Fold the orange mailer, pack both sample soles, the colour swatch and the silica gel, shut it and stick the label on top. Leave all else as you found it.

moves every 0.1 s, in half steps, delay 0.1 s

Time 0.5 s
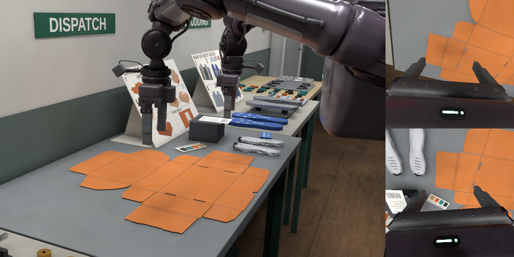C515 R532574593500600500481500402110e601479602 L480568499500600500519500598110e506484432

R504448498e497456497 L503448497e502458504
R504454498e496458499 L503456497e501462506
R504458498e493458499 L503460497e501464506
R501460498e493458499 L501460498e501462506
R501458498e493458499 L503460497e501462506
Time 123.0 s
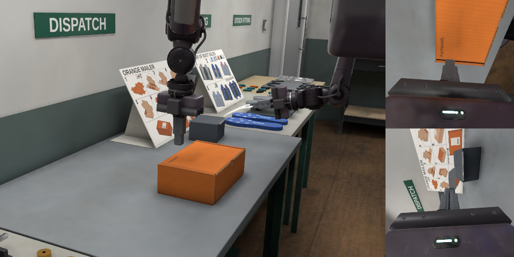C515 R553576627408522532521597492000e635494623 L494581520500600500592500460000e499470458

R469502408501502498500e486544489
R468498407500502500500e487548484
R470498406500502500500e490554477
R470498406500502500500e496560471
R469500408498504499500e502566463
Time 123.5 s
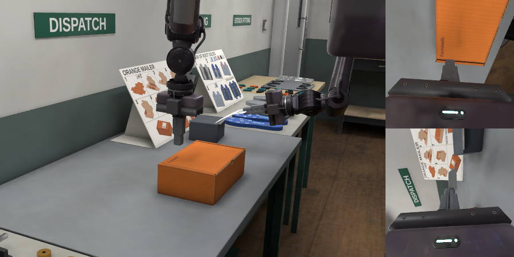C515 R544577602409523534522597492000e633508618 L494581520500600500592500460000e499470458

R468500409e505568455
R469498408500502500500e507572444
R469498408501502498500e510572434
R469498408e511572424
R469498408500502500500e511570414
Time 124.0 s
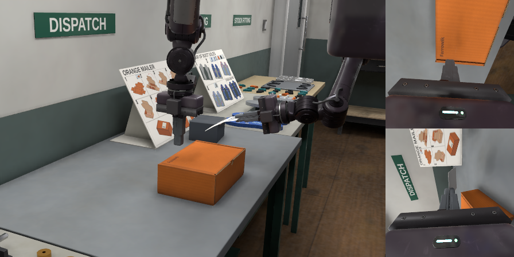C515 R535577577410525537523597491000e635527601 L494581520500600500592500460000e499470458

R469500408500502500500e511564401
R469500408498502499500e508556395
R469500411498502499500e490548404
R470502414500502500500e475540413
R467504417e479530408
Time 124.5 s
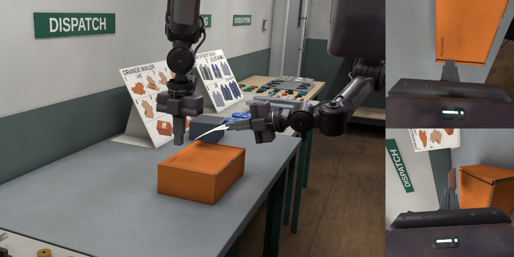C515 R526577552411526539523597490000e635542574 L494581520500600500592500460000e499471458

R469506421e478522413
R473508429e470516429
R484506456
R496500486
hold
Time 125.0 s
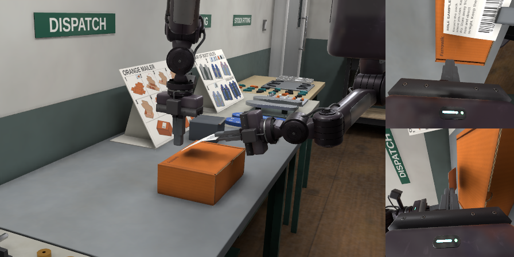C515 R518579535412525539523597490000e631546559 L494581520500600500592500460000e499470458

hold
hold
hold
hold
R503500503
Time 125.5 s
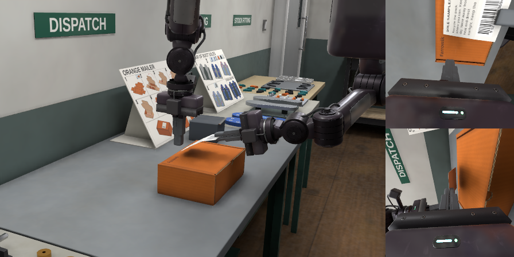C515 R519579535411526539523597490000e631546559 L494581520500600500592500460000e499470458

hold
hold
hold
R501510498 L515504520
R501520498 L526508541500502500500
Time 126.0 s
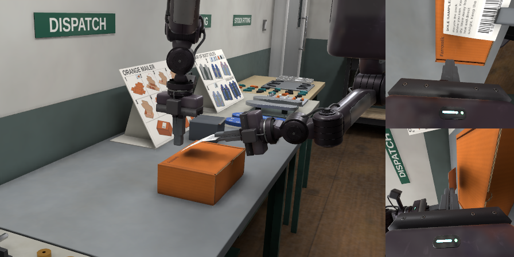C515 R519579535411525539523597490000e631546559 L494581520500600500592500460000e499471460

R506522499 L528510554
R510520500 L529512560
R513520497 L529514560
R512520494500500503500 L530516555
R512524492502500504500 L523520545
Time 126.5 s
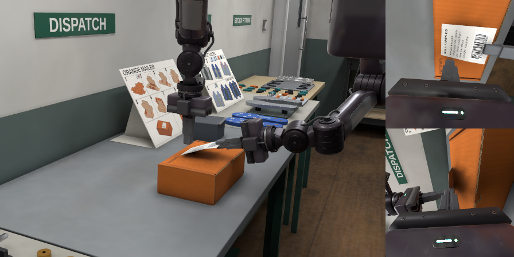C515 R520586535411525539523597490000e631546557 L501585536500600500591500459000e503477474

R511524493502500504500 L516524528
R508514496 L507526513e511516524
L503528503e507516516
L503522500e505514509
L501518498
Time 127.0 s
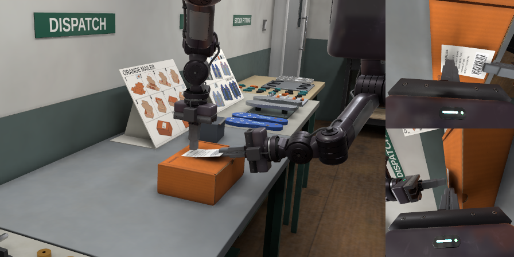C515 R522590534411523539521597491000e631546556 L504592542500600500591500459000e505481480

L501514498
L501512498
L501510498
hold
hold
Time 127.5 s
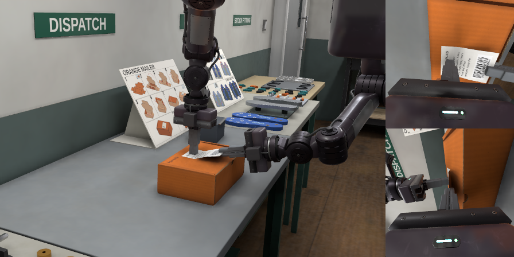C515 R522590534411523539521597491000e631546556 L504594542500600500591500460000e506482481

R501498498502500501512
hold
hold
hold
hold
